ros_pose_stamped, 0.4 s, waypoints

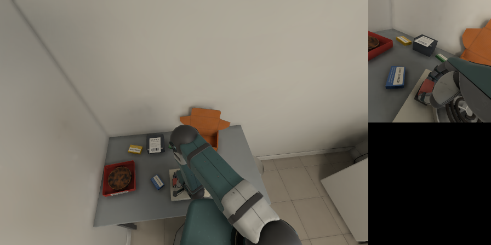R 287 319 883, -15 38 -91, 93 37 1, 31, tips 15 23 124, 20 68 124, 4 69 124. Base. Camera 10 189 1878, 57 15 -80, 26 -97 0
pose: {position: {x: 0.2867, y: 0.3189, z: 0.8826}, orientation: {x: -0.547, y: -0.811, z: -0.119, w: 0.169}}
gripper: {position: 0.0307}
thumb: {thumb_x: 0.0153, thumb_y: 0.0229, thumb_z: 0.1239}
index: {index_x: 0.0199, index_y: 0.0684, index_z: 0.1245}
middle: {middle_x: 0.0038, middle_y: 0.0689, middle_z: 0.1241}
base: {forward: 0.0000, left: 0.0000, turn_left: 0.000}

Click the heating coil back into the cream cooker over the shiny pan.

pose: {position: {x: 0.2860, y: 0.3190, z: 0.8890}, orientation: {x: -0.551, y: -0.809, z: -0.115, w: 0.170}}
gripper: {position: 0.0161}
thumb: {thumb_x: 0.0224, thumb_y: 0.0754, thumb_z: 0.0948}
index: {index_x: 0.0201, index_y: 0.0337, index_z: 0.1087}
middle: {middle_x: 0.0045, middle_y: 0.0495, middle_z: 0.1167}
base: {forward: 0.0001, left: 0.0000, turn_left: 0.000}
